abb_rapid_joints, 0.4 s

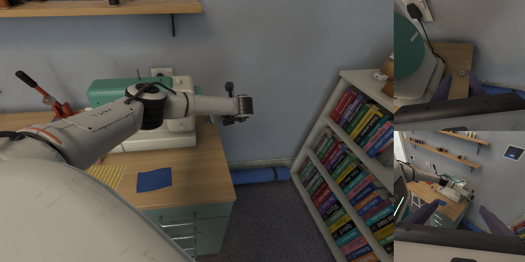R joints 61 36 -6 137 -81 91 13, 334 -65 482, 32 84 -44, 95 -31 9, 128. L joints 71 25 -92 50 -144 76 103, 673 404 62, 34 63 -70, 88 -47 0, 47. Torso joints 351. Camera 134 52 585, 57 46 -68, 63 -78 0
T_ROB_R: MoveAbsJ [61.0,35.7,-5.9,137.1,-81.1,91.0,12.7], vmax, fine, tool0;
T_ROB_R: g_MoveTo 128.0;
T_ROB_L: MoveAbsJ [71.4,24.6,-92.4,49.8,-143.9,76.1,102.7], vmax, fine, tool0;
T_ROB_L: g_MoveTo 47.4;
Set_torso [350.9];

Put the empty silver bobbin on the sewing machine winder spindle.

T_ROB_L: MoveAbsJ [71.5,25.4,-92.5,48.1,-143.9,71.4,98.4], vmax, fine, tool0;
